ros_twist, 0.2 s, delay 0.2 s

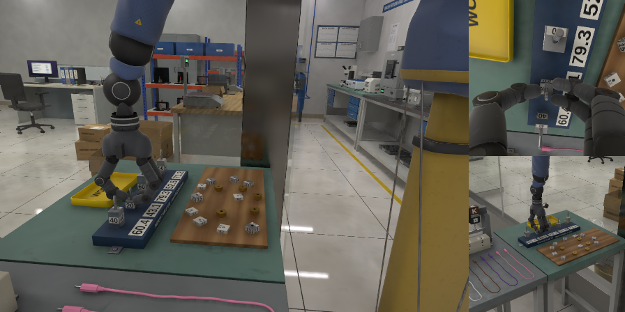R -32 -1000 49, 0 0 -100, 14 99 0, 16, tips 0 -21 159, 15 18 160, -15 18 160. Base. Camera 629 -837 373, -94 12 -31, 12 99 3

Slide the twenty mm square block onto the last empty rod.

twist: {linear: {x: -0.002, y: -0.001, z: -0.003}, angular: {x: 0.00, y: 0.00, z: 0.00}}
gripper: {position: 0.002}
thumb: {thumb_x: 0.000, thumb_y: -0.030, thumb_z: 0.019}
index: {index_x: 0.000, index_y: 0.025, index_z: 0.015}
middle: {middle_x: 0.000, middle_y: 0.023, middle_z: 0.013}
cmd_vel: {linear: {x: 0.000, y: 0.000}, angular: {z: 0.00}}
